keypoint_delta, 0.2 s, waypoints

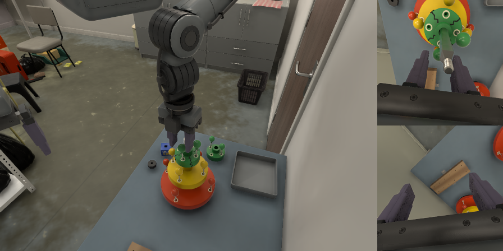R -307 280 227, 0 100 0, 79 0 61, 94. L -22 412 389, 0 100 0, 89 0 -45, 38. Base. Camera 1429, 0 67 75, 100 1 0

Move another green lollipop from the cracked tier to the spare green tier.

R500500500 L500516501499500499499500500 B500500500
